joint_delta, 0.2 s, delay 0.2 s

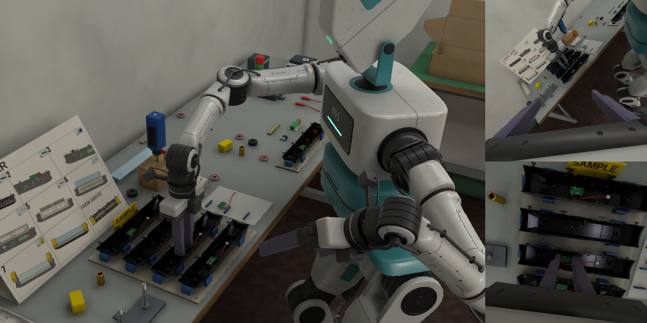R joints 92 -1 -106 60 -80 78 99, 524 29 35, 0 0 -100, -63 -78 0, 29. L joints -21 68 63 112 120 -97 117, 350 381 288, 41 -62 -67, -91 -24 -34, 128. Torso joints 325. Base. Camera 641 1219 1009, -18 -84 -52, -98 20 3

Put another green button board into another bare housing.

R501500501501501501500515 B500500500
